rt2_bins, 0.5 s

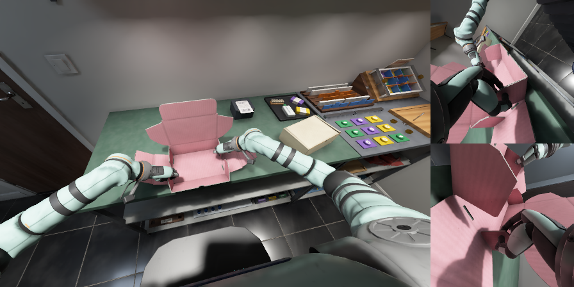R 490 -125 41, 49 5 -87, 6 99 9, 0, tips 12 32 90, 16 43 92, 6 38 50. L 382 100 66, 21 -7 -97, -9 99 -9, 0, tips 15 -27 90, 16 -44 91, 5 -37 62. Base. Head -11 47. Camera 98 -15 591, 62 -14 -77, -20 -98 1

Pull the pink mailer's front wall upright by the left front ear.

0 128 128 128 128 128 128 254 128 128 128 128 128 128 128 128 128 136 128 128 130 126 130 253 129 119 123 130 136 124 128 127 125 128 128 128 128 128
